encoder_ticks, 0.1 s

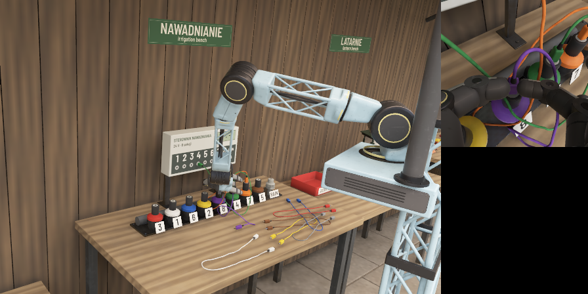R joints -21 77 -25 96 74 -34 88, 806 -191 138, 47 -73 -51, -83 -56 3, 7, tips 0 -17 157, 30 96 176, 0 13 159, -30 99 175. Torso joints 776. Camera -219 1374 868, 53 -80 -28, -82 -57 8
1808,2927,1764,3145,2895,1659,3044,7,0,-17,157,30,96,176,0,13,159,-30,99,175,776

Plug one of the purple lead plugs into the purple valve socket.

1810,2933,1765,3139,2895,1660,3043,0,0,0,147,30,96,176,0,-15,140,-30,99,175,776
